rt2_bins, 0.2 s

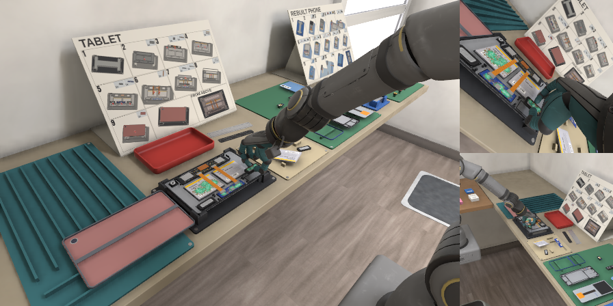R 468 -66 890, 0 0 -100, 100 -3 0, 5, tips 14 27 90, 15 51 92, 5 38 54. Base. Camera 127 355 1303, 58 -58 -57, -69 -72 4

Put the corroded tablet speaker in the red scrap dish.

0 151 135 131 128 128 106 255 128 128 128 128 128 128 128 128 128 128 128 128
